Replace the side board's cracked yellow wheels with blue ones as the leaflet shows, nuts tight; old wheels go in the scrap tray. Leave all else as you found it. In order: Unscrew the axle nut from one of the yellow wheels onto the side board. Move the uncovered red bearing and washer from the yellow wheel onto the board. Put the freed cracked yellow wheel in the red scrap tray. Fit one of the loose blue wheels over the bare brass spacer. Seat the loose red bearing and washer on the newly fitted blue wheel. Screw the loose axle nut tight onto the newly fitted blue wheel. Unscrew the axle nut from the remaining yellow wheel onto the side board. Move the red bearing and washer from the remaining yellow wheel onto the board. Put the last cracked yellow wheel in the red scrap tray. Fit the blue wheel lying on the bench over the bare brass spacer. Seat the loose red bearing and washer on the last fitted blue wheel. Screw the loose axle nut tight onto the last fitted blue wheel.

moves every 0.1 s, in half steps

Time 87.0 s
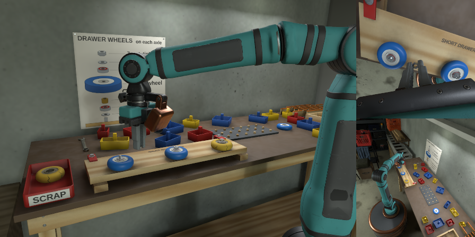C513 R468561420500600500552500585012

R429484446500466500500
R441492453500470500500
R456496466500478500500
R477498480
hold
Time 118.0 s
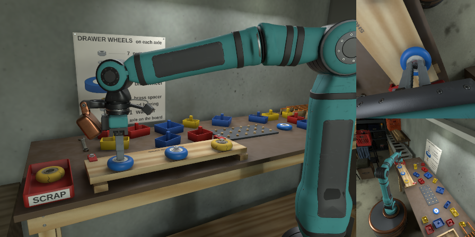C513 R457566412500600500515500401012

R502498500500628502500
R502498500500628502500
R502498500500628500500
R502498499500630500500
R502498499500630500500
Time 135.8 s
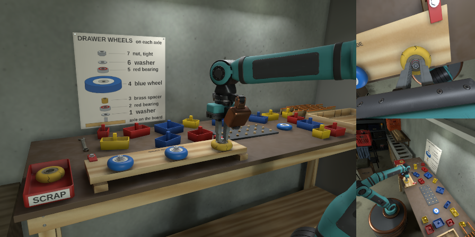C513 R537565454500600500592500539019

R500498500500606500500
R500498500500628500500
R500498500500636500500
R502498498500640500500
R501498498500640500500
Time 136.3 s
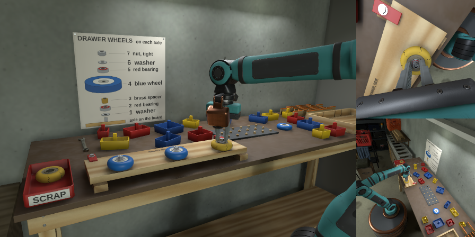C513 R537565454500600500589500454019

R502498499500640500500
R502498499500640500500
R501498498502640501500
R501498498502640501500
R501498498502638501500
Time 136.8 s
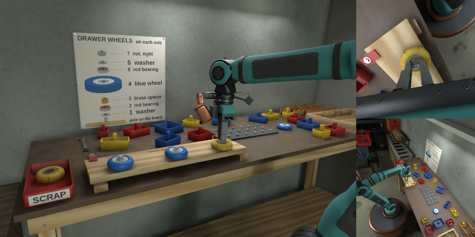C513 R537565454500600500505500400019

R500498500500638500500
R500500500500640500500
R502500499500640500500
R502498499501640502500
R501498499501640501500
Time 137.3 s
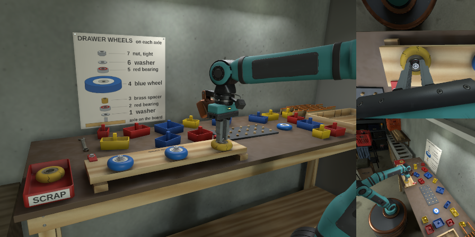C513 R537565454500600500417500444019

R501498498500640500500
R501498498500640500500
R500498498500638500500
R500498498500638500500
R500498498500638500500
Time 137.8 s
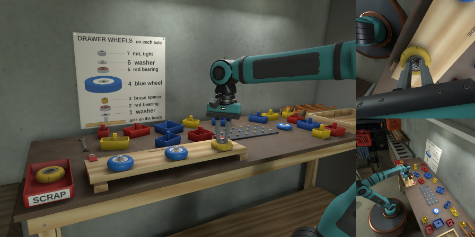C513 R537565454500600500409500542019

R500498500500640500500
R500498500500640500500
R501500499500636500500
R501500498498610499500
R501498498498578499500
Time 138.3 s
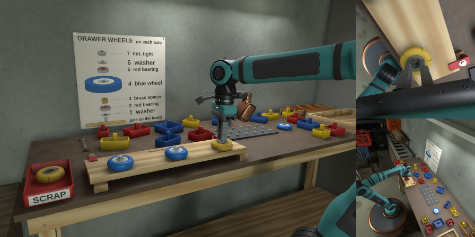C513 R537565454500600500485500599019

R500498500500544500500
hold
hold
R502498498500500500481
hold
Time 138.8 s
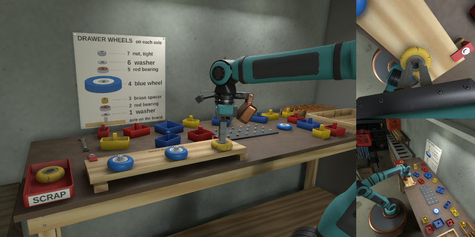C513 R537565454500600500505500600013

hold
hold
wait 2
R502498498500484500500
R502498498500462500500
R502498498500426500500
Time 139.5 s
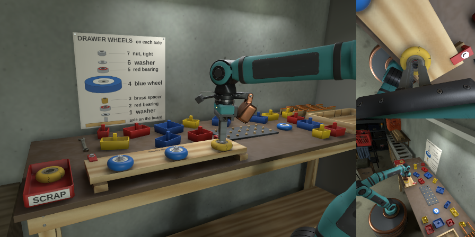C513 R537565454500600500492500600012

R502498498500394500500
R500498498500372500500
R501498498500362500500
R501498498500360500500
R501498498500360500500
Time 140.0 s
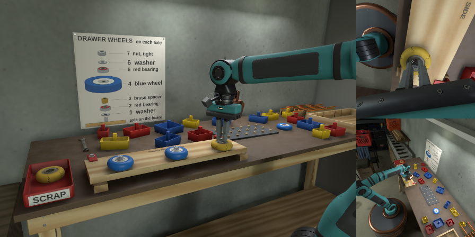C513 R537565454500600500414500552012

R502498499500360500500
R502498499500360500500
R500498500500362500500
R500498500500362500500
R500498500500360500500
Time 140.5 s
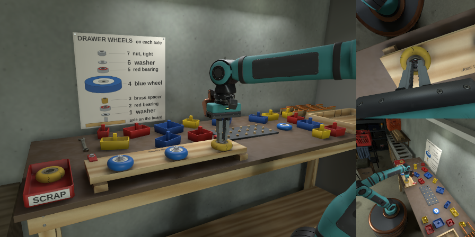C513 R537565454500600500411500454012

R500498500500360500500
R500498500500360500500
R500498500500360500500
R499498498501360502500
R499498498501360502500
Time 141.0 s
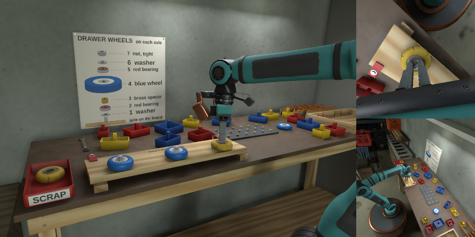C513 R537565454500600500495500400012

R500498498500362500500
R500498498500362500500
R501498498498360499500
R501498498498360499500
R500498497500360500500
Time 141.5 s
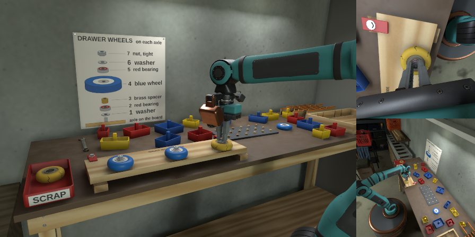C513 R537565454500600500583500444012

R500500497500360500500
R501500497500360500500
R499500498499366498500
R500498498500390498500
R500498498500422500510
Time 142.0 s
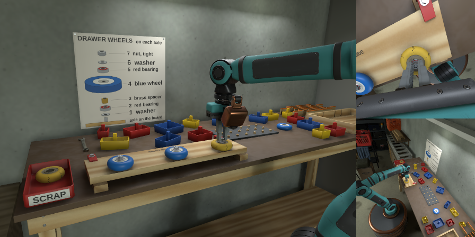C513 R537565454500600500594500534012

R501498498500456500507
hold
hold
R501498498500502500500
R501498498500516500500
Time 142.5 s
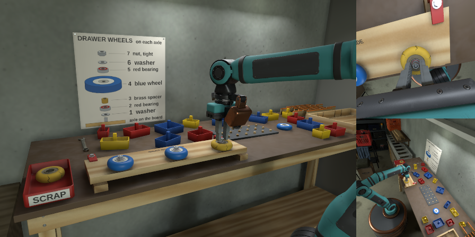C513 R537565454500600500589500546019

R501498498500536500500
R501500498500574500500
R500500500500606500500
R500498500500628500500
R500498500500636500500
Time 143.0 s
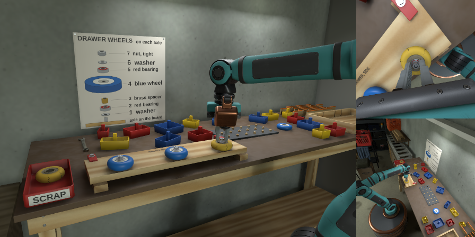C513 R537565454500600500598500483019

R502498498500640500500
R501498498500640500500
R502498499500640500500
R502498499501640502500
R501498498502640501500
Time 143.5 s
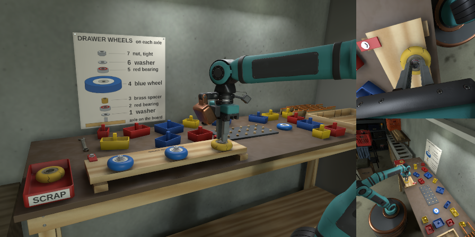C513 R537565454500600500536500407019

R501498498502640501500
R501498498500640500500
R500500500500640500500
R500500500500638500500
R502498499500638500500
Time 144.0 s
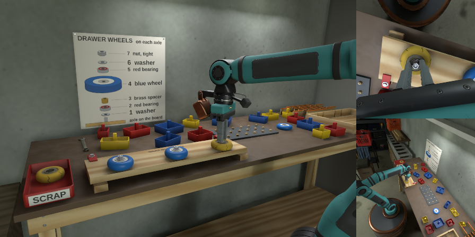C513 R537565454500600500438500421019

R501498497501638502500
R501498499501640501500
R501498498500640500500
R501498498500640500500
R500498498500640500500
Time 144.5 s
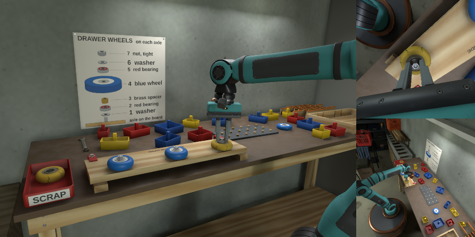C513 R537565454500600500401500513019

R500498498500640500500
R500498500500640500500
R500498500500638500500
R502500499499638498500
R501500499499634499500
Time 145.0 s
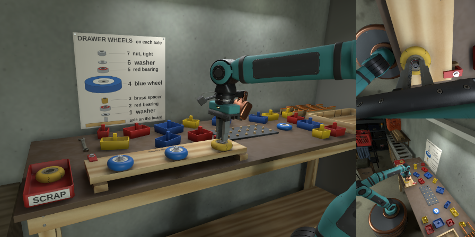C513 R537565454500600500459500591019

R501498498500610500500
R501498498500580500500
R500498498500544500500
hold
hold
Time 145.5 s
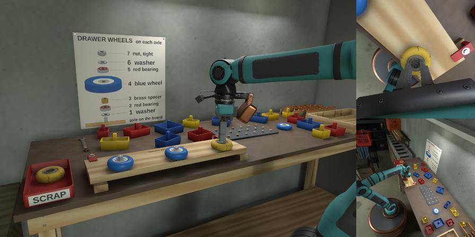C513 R537565454500600500504500600019

R500498500500500500481
R502498500500500500500
hold
hold
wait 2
R502498498500484500500
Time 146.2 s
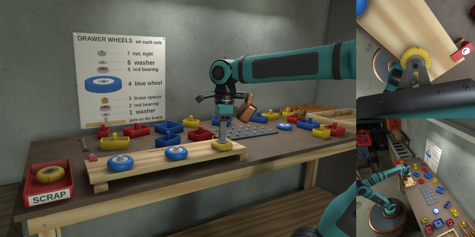C513 R537565454500600500504500600012

R502498498500462500500
R502498498500426500500
R502498498500394500500
R500498498500372500500
R501498498502362501500
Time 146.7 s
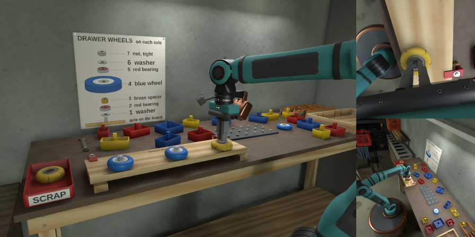C513 R537565454500600500443500582012

R501498498502360501500
R501498498502360501500
R502498499500360500500
R502498499500360500500
R500498500500360500500
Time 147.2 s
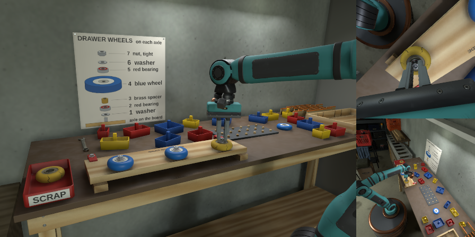C513 R537565454500600500400500492012

R500498500500362500500
R500498500500362500500
R500498500499362502500
R500498500499360502500
R500498500499360501500
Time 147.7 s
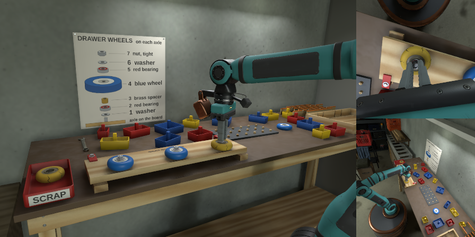C513 R537565454500600500455500411012

R499498498500360500500
R499498498500360500500
R500498498500360500500
R500498498500360500500
R501498498500360500500
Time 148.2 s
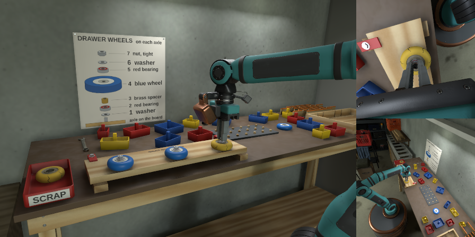C513 R537565454500600501553500415012

R501498498500362500500
R500498497500362500500
R500498497499360498500
R501498497499360498500
R499498498500364500500
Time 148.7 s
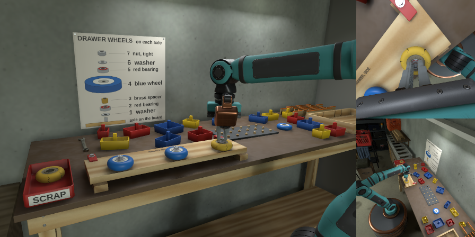C513 R537565454500600500600500502012

R500498498500390500500
R500498498500422500510
R501498498500456500507
hold
hold
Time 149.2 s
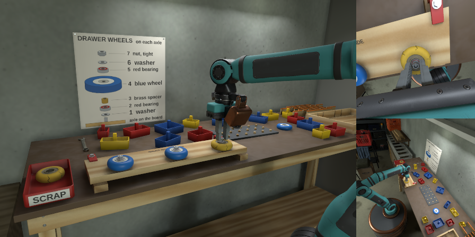C513 R537564454499600500589500546019

R501498498500502500500
R501498498500516500500
R501498498500538500500
R501498498500574500500
R501498498500606500500
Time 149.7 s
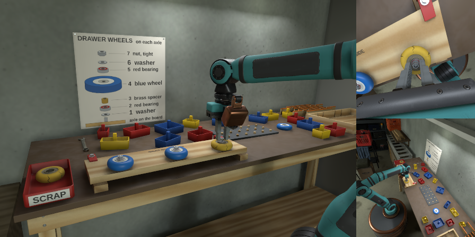C513 R537564454500600500598500521019

R500498500500628500500
R500500500500636500500
R502500500500640500500
R502498499500640500500
R502498499500640500500
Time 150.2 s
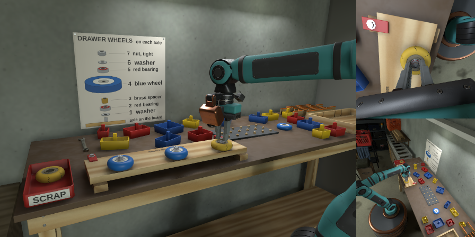C513 R537564454500600500570500429019

R500498497500640500500
R501498498500640500500
R501498498502640501500
R500498500502638501500
R500498498502638502500
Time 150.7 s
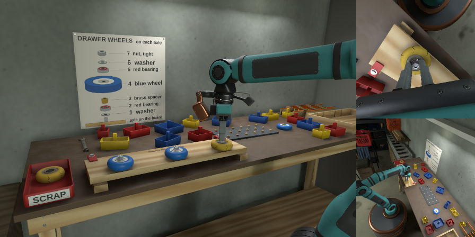C513 R537564454500600500475500403019

R500498498500638502500
R501498497500640500500
R502500499500640500500
R501500499500640500500
R501498498500640500500
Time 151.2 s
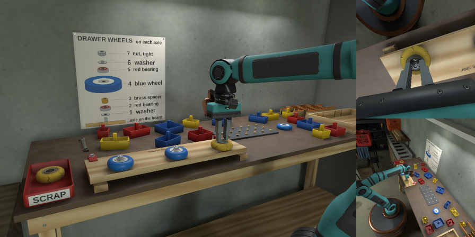C513 R537565454500600500404500472019

R501498498500640500500
R500498500500640500500
R500498500500638500500
R500498500500638500500
R501498497500640500500
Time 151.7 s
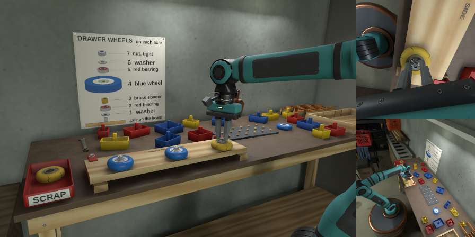C513 R537564454500600500426500567019

R502498499500640500500
R501498499500634500500
R501498498500610500500
R501500498500580500500
R500500498500544500500
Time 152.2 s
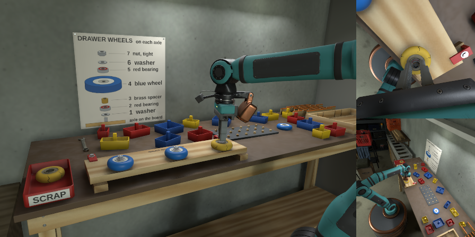C513 R537564454500600501500499600019

hold
hold
R500498500498500500481
hold
R502498500500500500500
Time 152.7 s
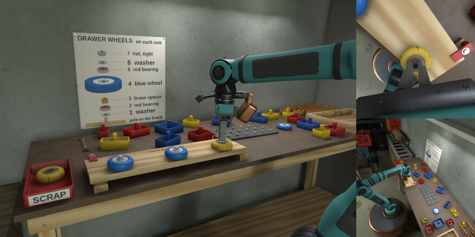C513 R537565454500600500504500600012

hold
hold
hold
R500496498500484500500
R500494498500464500500
R500494498500428500500
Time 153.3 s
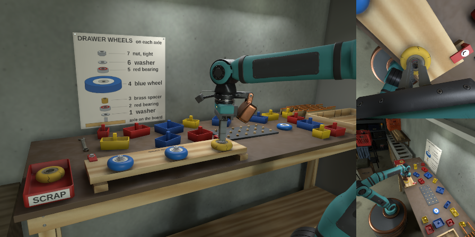C513 R537565454500600500496500600012

R500494498500400500500
R500494498500380500500
R501494498500372500500
R501494498500370500500
R501494498500370500500
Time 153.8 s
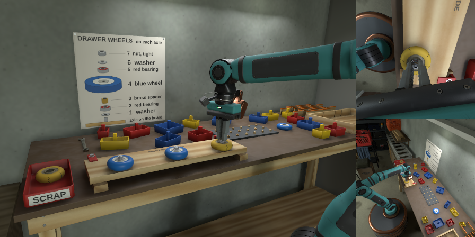C513 R537565454500600500424500564012

R502494499501370502500
R502494499501368502500
R500494500501368502500
R500496498500368500500
R500496498500370500500
